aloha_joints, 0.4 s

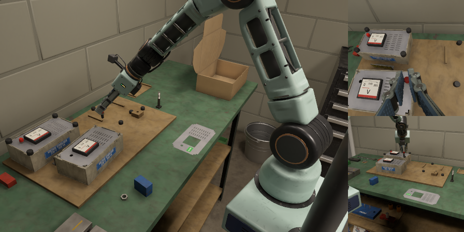R joints 2 30 3 105 61 23 92, 657 110 177, 51 37 -77, 58 -81 0, 12. Torso joints 398. Base. Camera -85 584 691, 55 -64 -53, -74 -67 5
[0.028, 0.528, 0.055, 1.825, 1.060, 0.397, 1.611, 0.09, 0.398, 0.000, 0.000, 0.000]

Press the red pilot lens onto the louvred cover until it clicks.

[0.041, 0.563, 0.106, 1.757, 0.971, 0.575, 1.475, 0.00, 0.398, 0.000, 0.000, 0.000]
